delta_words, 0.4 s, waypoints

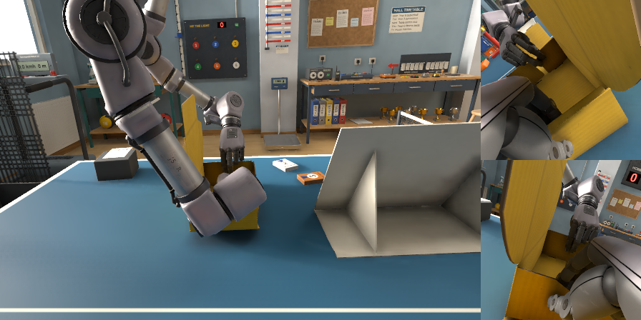R -70 348 614, -31 86 40, 12 -38 92, 5, tips 18 44 123, 21 57 124, 5 71 125, -11 40 66, -27 38 59. L -54 350 850, 0 100 -3, 0 3 100, 4, tips 15 -38 123, 21 -57 125, 5 -57 124, -12 -43 58, -28 -39 53. Base. Camera 401, -1 35 94, 100 4 0

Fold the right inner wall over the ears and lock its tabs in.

R down 4 tipleft 1 close 5t502513495i499486494m500500500r500500500l500500501 L down 1 near 1 tipaway 7 close 3t505469484i499514494m500512494r500501500l500500499 B500500500
